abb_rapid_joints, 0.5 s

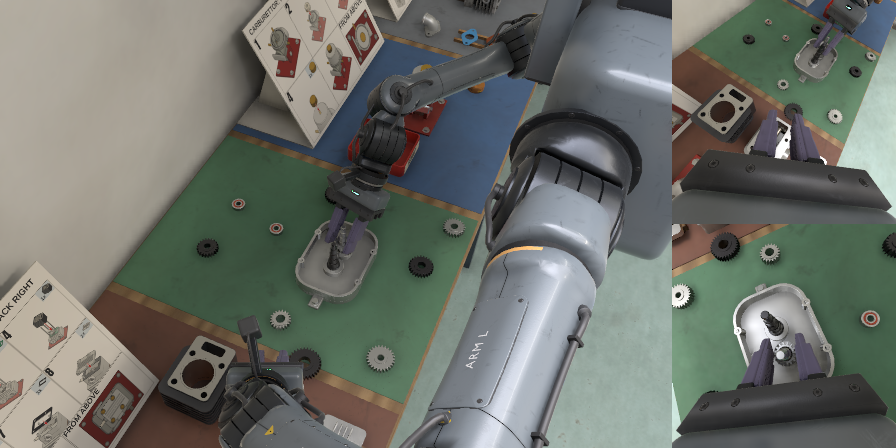R joints 21 30 -55 103 -52 -34 -141, 364 6 50, 12 55 -83, 98 -22 0, 32. L joints 10 100 -56 122 -12 19 -133, 326 337 182, 30 -64 -71, -90 -43 0, 22. Torso joints 539. Base. Camera 69 712 1068, 25 -57 -78, -91 -42 1
T_ROB_R: MoveAbsJ [21.3,30.0,-55.2,102.7,-52.3,-34.1,-141.2], vmax, fine, tool0;
T_ROB_R: g_MoveTo 31.8;
T_ROB_L: MoveAbsJ [9.8,100.4,-56.2,122.4,-12.1,18.6,-132.6], vmax, fine, tool0;
T_ROB_L: g_MoveTo 21.6;
Set_torso [539.3];
Set_base [0.0,0.0,0.0];

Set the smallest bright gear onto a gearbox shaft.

T_ROB_R: MoveAbsJ [21.0,29.9,-55.6,102.0,-51.1,-33.8,-142.3], vmax, fine, tool0;
T_ROB_R: g_MoveTo 21.9;
